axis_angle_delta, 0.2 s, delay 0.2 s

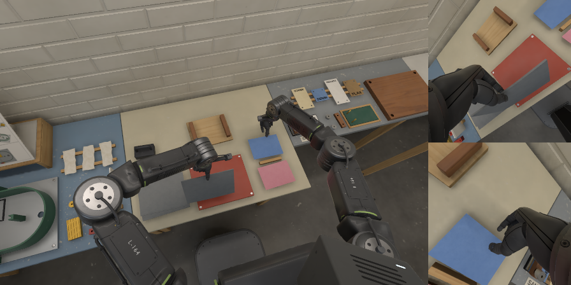R 596 -253 873, -57 2 -82, 82 -3 -57, 18, tips 13 18 104, 13 61 105, 5 37 62, -8 34 55, -18 33 50. L 422 80 1014, -56 1 -83, -83 -1 56, 0, tips 13 -30 105, 14 -44 106, 6 -37 56, -8 -35 50, -18 -34 45. Base. Camera 205 153 1830, 38 -15 -91, -26 -96 5

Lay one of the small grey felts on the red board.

right position: 0.0 -0.1 0.0; gripper: 1.8; thumb: 0.0 0.0 0.0; index: 0.0 0.0 0.0; middle: 0.0 0.0 0.0; ring: 0.0 -0.1 0.0; little: 0.0 -0.1 0.0
left position: -1.2 -7.2 -0.6; rotation: -0.98 -0.17 -0.13 0.3; gripper: 0.0; thumb: 0.0 -0.9 -0.3; index: 0.1 0.9 -0.3; middle: 0.0 0.0 0.0; ring: 0.0 0.0 0.0; little: 0.1 0.0 0.0
base: 0.0 0.0 0.0
